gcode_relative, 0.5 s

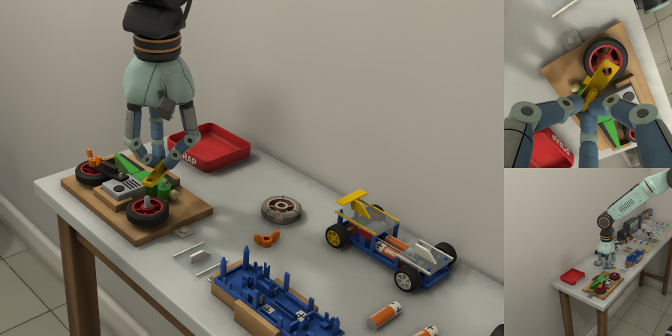R 429 171 868, 1 0 -100, -62 78 0, 3, tips 0 -13 146, 7 5 144, -5 4 145. Base. Camera 46 -570 1325, 51 70 -49, 82 -57 5

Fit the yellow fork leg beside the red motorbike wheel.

G91 G1 X-3.7 Y2.9 Z-10.8 A0.0 B0.0 C0.0 S0.3
M100 (middle) -0.3 -1.2 0.2
